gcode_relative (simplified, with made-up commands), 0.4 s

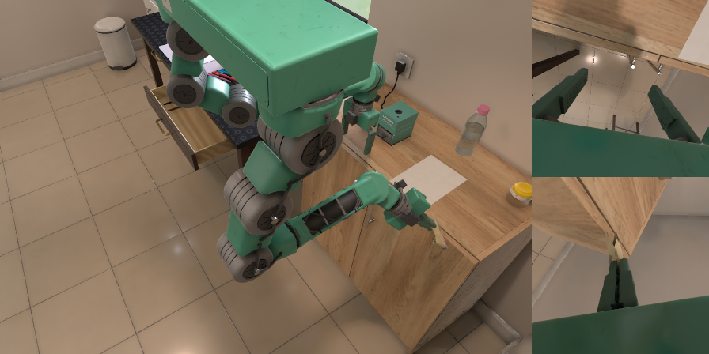R 387 -361 859, 61 -52 -60, 60 -19 78, 2. L 403 0 908, 0 0 -100, 0 -100 0, 104. Base. Camera -309 -656 1752, 33 59 -74, 85 -52 -4

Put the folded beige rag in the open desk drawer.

T1 G91 G1 X-38.3 Y13.9 Z0.7 A2.3 B5.6 C-21.9 S0.0
